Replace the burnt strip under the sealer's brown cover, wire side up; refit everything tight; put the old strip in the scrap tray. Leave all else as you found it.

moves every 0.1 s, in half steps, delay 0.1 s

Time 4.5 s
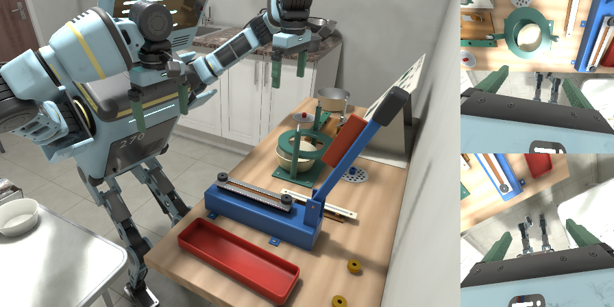C532 R462582416500600500432500427110e397553382 L541576464500600500432500426110e532552534

hold
B505500500
B518501500
B534502500
B545502500
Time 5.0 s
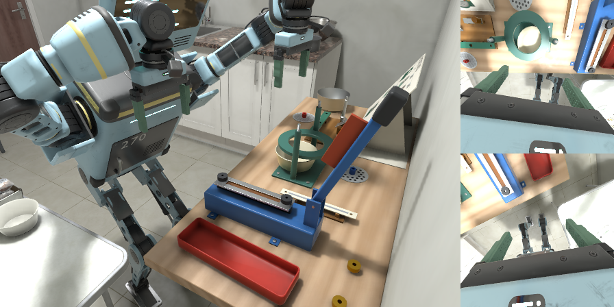C532 R467581412501600499432500427110e403553377 L546575460501600500432500426110e538552529

B548502500
B543502500
B530502500
B513501500
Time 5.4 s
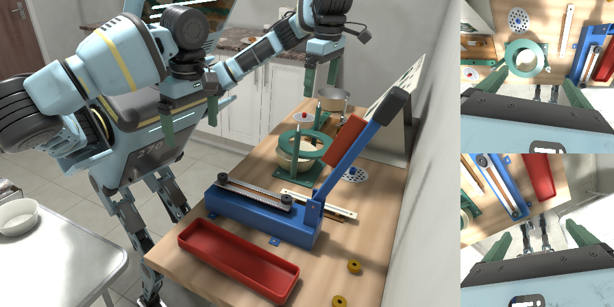C532 R482582399500600500432500427110e417553365 L562576447500600501433500426110e552552517

hold
hold
hold
hold
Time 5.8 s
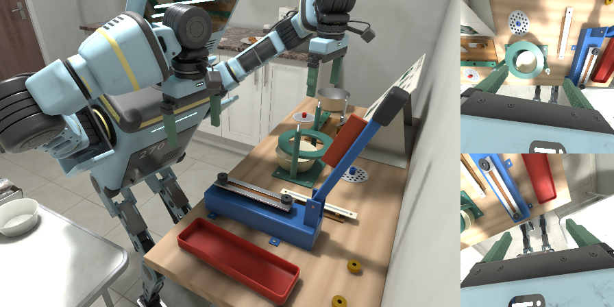C532 R481581400500600500432500427110e417553365 L561576448500600500432500426110e552552517

hold
hold
hold
R503510506500502500460 L493510489500502500460
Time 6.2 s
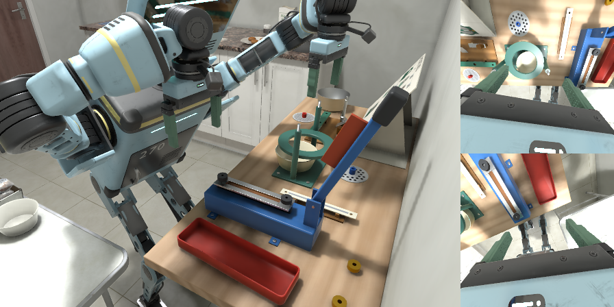C532 R482582399500600500432500427110e417553365 L561576448500600500432500426110e552552517

R507526511500504500460 L484522473500504500460
R512546519500508500460 L472538456500506500460
R516560527500512500460 L461550443500508500460
R521572534500516500466e524512500 L456558434500510500471
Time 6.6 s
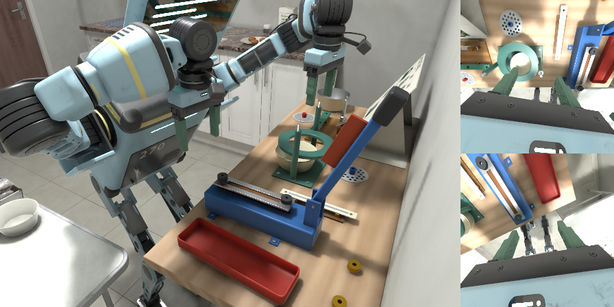C532 R484591404500600500428500431064e420556365 L555584439500600501429500429060e552554511

R524580540500516500500e530512503 L454560430500510500500
R524580542500514500500e537514505 L452562428498510500500e491512443
R524574540500512500500e539516507 L452562428498510500500e489514441
R521562534e537516507 L454562428500510500500e484518435
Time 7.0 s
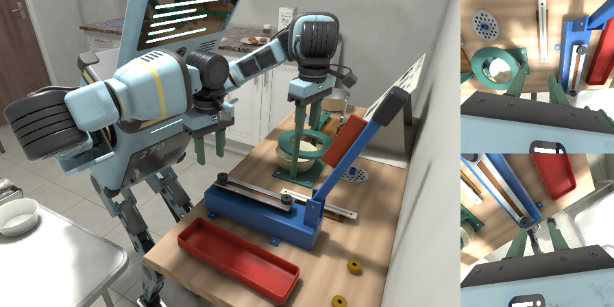C532 R489608413500600499420500440045e428558366 L545597423500600500424500435045e551557498

R519548528502502500500e531516505 L457560425500510500500
R512532519 L459558423498508500500
R507518511 L463556425498506500500
R503508506 L470548434
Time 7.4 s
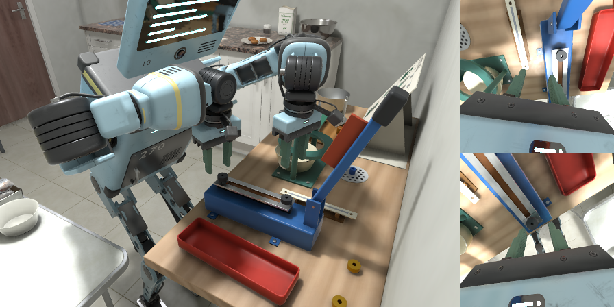C532 R492616417500600500420500440045e433561367 L536610406500600500420500440045e546563482

L477538446
R500500500 L485526461
L490516477
L497508490
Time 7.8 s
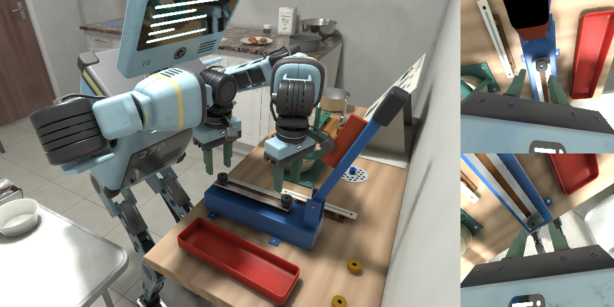C532 R492616417500600500420500440045e434561367 L532617397500600500420500440045e541567473

hold
L500500500
hold
R502500500500500500497 L500500500500500500496
R506508499 L502506496
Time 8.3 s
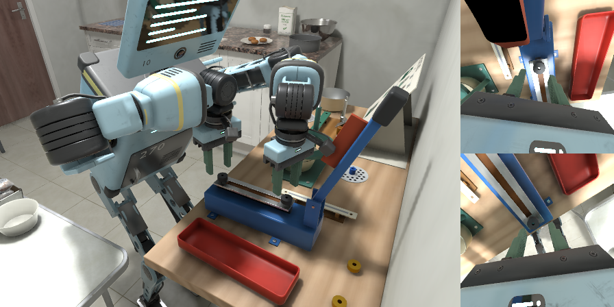C532 R492616418500600500420500440045e434561367 L532617397500600500420500440045e541567473

R510516501 L503516490
R510526501 L505528490
R508532501 L503532492
R504528500 L502528496
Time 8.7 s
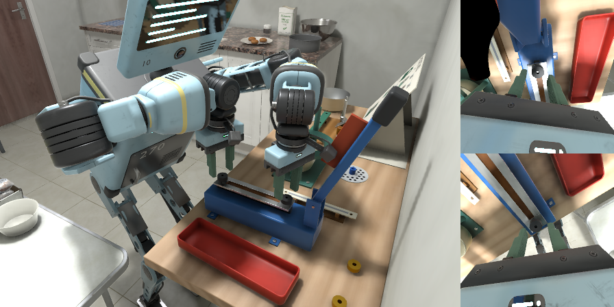C532 R494621418500600500420500440042e436564367 L533621395500600500420500440041e541570471

R502518500 L500518498
R500510500 L500508500
hold
hold
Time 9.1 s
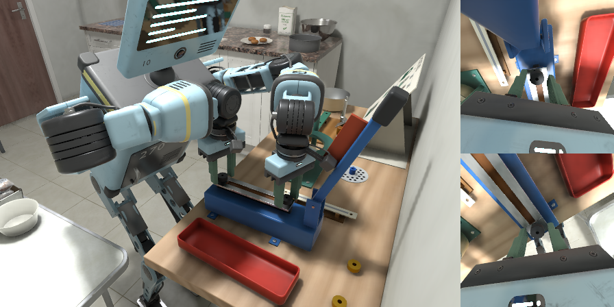C532 R495624418500600500420500440042e437565366 L533625395500600500420500440041e542571471

hold
R500500500500502500480 L500500500500500500480
hold
hold
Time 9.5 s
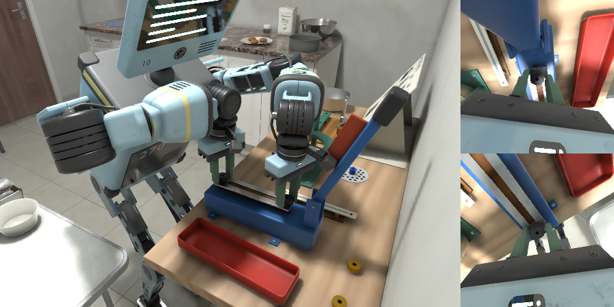C532 R495624418500600500419500441025e437565366 L533625395500600500420500440025e542571471

hold
R500500500500482500500e500498502 L500500500500476500500e496490502
R500500500500450500500 L500500500500434500500
R500500500500422500500 L500500500500404500500
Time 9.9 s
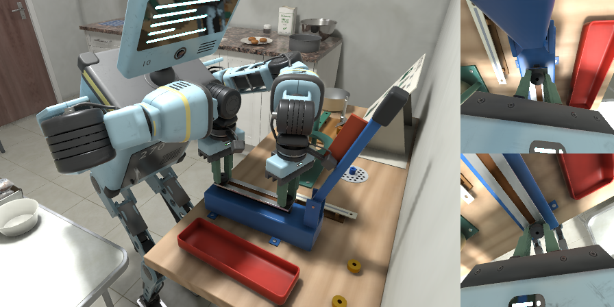C532 R495624418500600500431500428025e437566366 L533625395500600500436500423025e541570471

R500500500500402500500e507522493 L500500500500392500500
R500500500500394500500 L500500500500390500500
R500500500500390500500 L500500500498390500500e492482501
R500500500500398500500 L500500500498390500500
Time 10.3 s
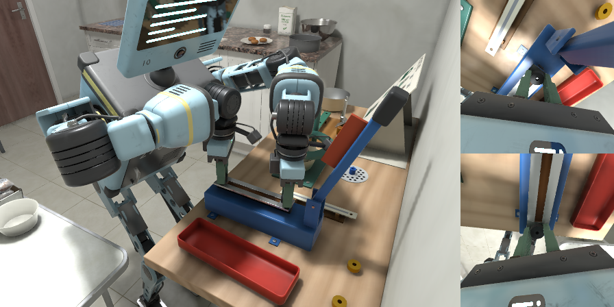C532 R495624418500600500502500400025e439572365 L533625395500600500513500401025e539566471

R500500500500412500500e504518496 L498500500498390502500e490480499
R500500500500438500500 L498500500498390500500
R500500500500470500500 L498500498498390500500
L500500498498392500500
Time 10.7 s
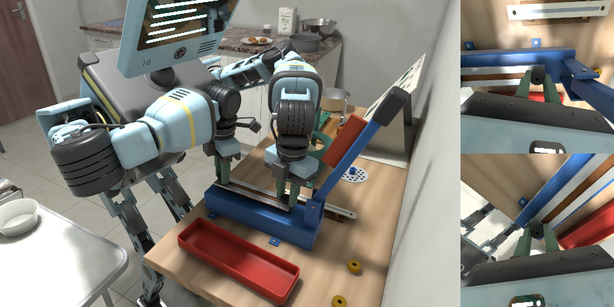C532 R495624418500600500547500412025e439575364 L533625395500600501582500443025e537563471

L500500498498394500500e486480501
L500502498498418500500
L500502498498460500500
hold
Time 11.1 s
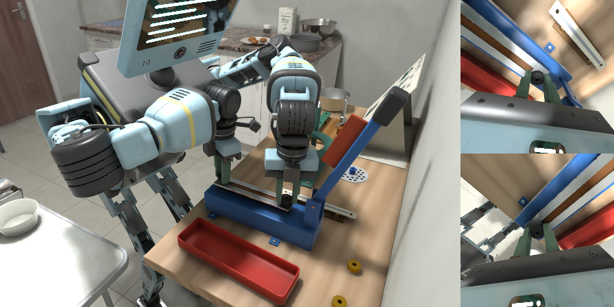C532 R495624418500600500547500412025e439575364 L533625395500600501600500498025e534560471

hold
L500500500500500500500
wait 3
R500500500500500500510 L500500500500500500510
hold
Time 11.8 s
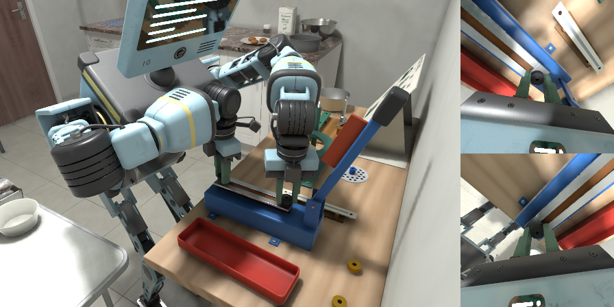C532 R495624418500600500547500412025e439575364 L533625395500600501600500499025e534560471

hold
hold
hold
hold
hold
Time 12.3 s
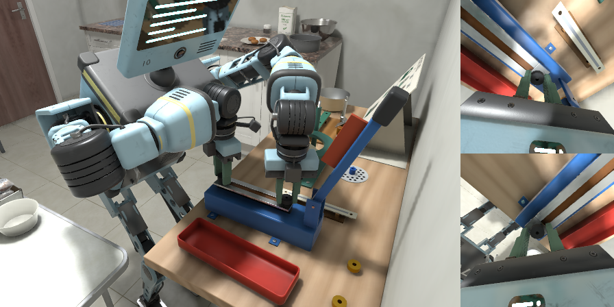C532 R495624418500600500547500412035e439575364 L533625395500600501600500499035e534560471

hold
R500500500500502500500 L500500500500504500500
R500500500500528500500 L500500500498530500500
R500500500500562500500 L500500500498562500500
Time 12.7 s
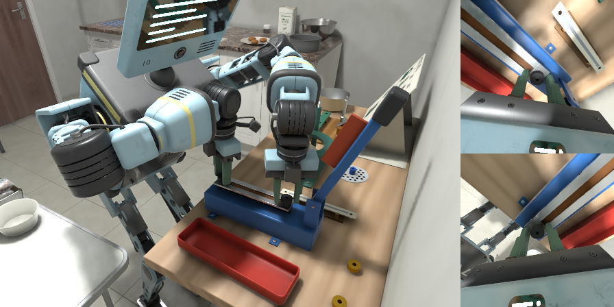C532 R495624418500600500544500410035e439574364 L533625395500600501600500494035e535560471

R500500500500588500500e492476505 L500502500500588500500
R500500500500602500500 L498502500500604500500
R500500500500608500500 L500500500500608500500
R500500500500610500500e493474507 L500500500500610500500e508514499
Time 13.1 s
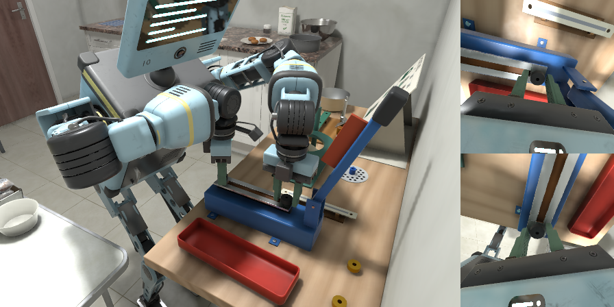C532 R495624418500600500488500401035e438570365 L533625395500600500580500440035e537563472

R500500500500610500500 L500500500500610498500
R498500500500610500500 L500500500500610498500
R500500500500610500500e491470511 L500502500500610500500
R500498500500610500500 L500502500500608500500
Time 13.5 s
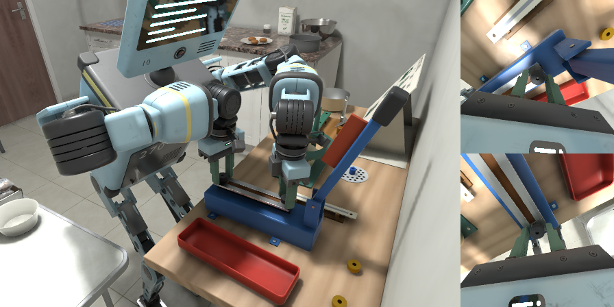C532 R494624418500600500412500452035e436563367 L533625395500600500498500400035e540568472

R500498502500610500500e491466515 L500500502500610500500e506512497
R500500500500610500500 L500500500500610500500
R500500500498610500500 L500500500500610498500
R500500500498610500500e494468519 L500500500500610498500
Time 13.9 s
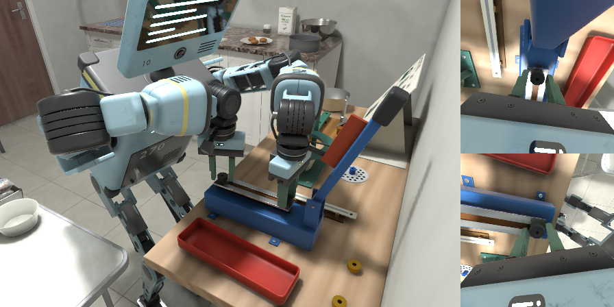C532 R495624418500600500406500533035e435557370 L533625395500600500425500434035e542571472

R500500500500600500500e496490504 L500500500500600500500
R500500500500586498500e505526484 L500502500502586500500
R500502498500556500500e506532481 L500502498500556498500
R500500498500522500500 L500502498500522500500
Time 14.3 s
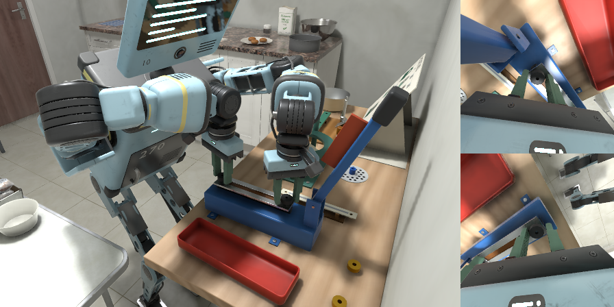C532 R495624418500600500449500586035e435558369 L533625395500600500400500498035e543573471

hold
R500500502
hold
hold
